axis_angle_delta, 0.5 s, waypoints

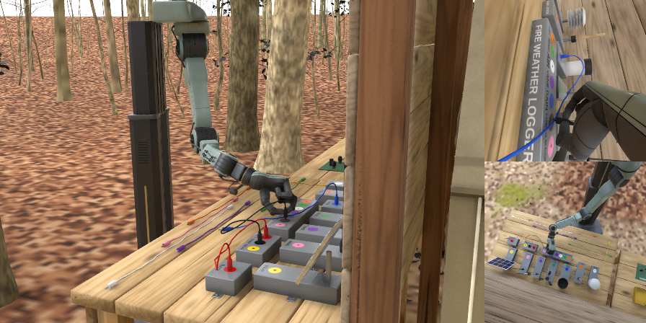R 480 -564 73, 44 -60 -67, 88 44 19, 1, tips 23 40 129, 26 66 132, 8 54 76, -13 52 67. Base. Camera 497 -2195 625, -10 97 -23, 100 9 -2

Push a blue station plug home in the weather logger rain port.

position: -0.3 0.4 0.6; rotation: -0.92 0.39 0.06 14.1; gripper: 0.0; thumb: 0.3 1.2 -0.5; index: 0.2 -1.2 -0.9; middle: 0.0 -0.1 0.1; ring: 0.0 0.0 0.0
base: 0.0 0.0 0.0
